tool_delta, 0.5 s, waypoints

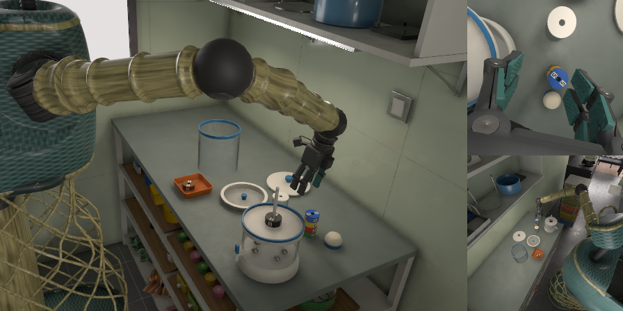R 270 675 1116, -15 98 14, 73 1 69, 66. Base. Camera 884, 3 47 88, 100 -7 0

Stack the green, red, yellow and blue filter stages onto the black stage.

R480545596499476500500 B500500500
